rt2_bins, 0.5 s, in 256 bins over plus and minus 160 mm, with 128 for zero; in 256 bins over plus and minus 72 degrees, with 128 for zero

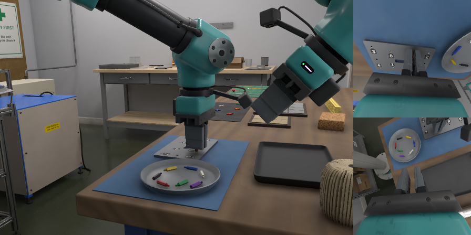R 695 -172 131, -13 68 -73, 99 14 -5, 14. L 768 9 27, 0 0 -100, -98 -21 0, 5. Camera 249 -349 224, 77 60 -22, 62 -79 -2

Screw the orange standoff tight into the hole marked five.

0 128 128 128 128 128 128 218 128 128 128 128 128 112 244
